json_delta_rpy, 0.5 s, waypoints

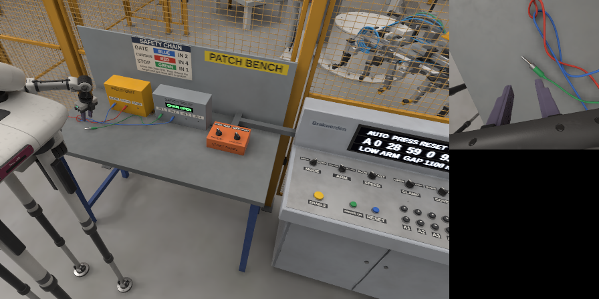R 589 107 1010, -4 26 -97, 98 -16 -8, 34. Base. Camera -384 -934 1994, 69 18 -70, 29 -96 4

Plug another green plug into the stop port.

{"arm": {"position": {"x": 28.1, "y": 1.3, "z": -50.7}, "rotation": {"roll": 4.6, "pitch": -5.2, "yaw": 32.6}}, "base": {"forward": 0.3, "left": -0.1, "turn_left": 0.0}}
